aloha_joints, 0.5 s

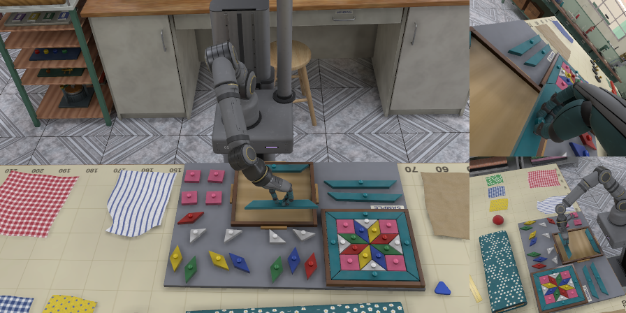R joints 16 31 26 96 30 51 -95, 487 147 80, -1 0 -100, 12 99 0, 7, tips 12 28 105, 20 48 106, 5 47 106. Torso joints 540. Base. Camera 1477 152 1270, -70 -9 -71, -6 100 -7
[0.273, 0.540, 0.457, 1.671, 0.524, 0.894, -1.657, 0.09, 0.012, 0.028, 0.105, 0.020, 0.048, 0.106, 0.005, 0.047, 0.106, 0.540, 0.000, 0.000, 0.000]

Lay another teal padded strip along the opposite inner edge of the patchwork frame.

[0.296, 0.627, 0.433, 1.604, 0.500, 0.907, -1.703, 0.00, 0.013, 0.033, 0.103, 0.019, 0.044, 0.105, 0.005, 0.046, 0.105, 0.540, 0.000, 0.000, 0.000]
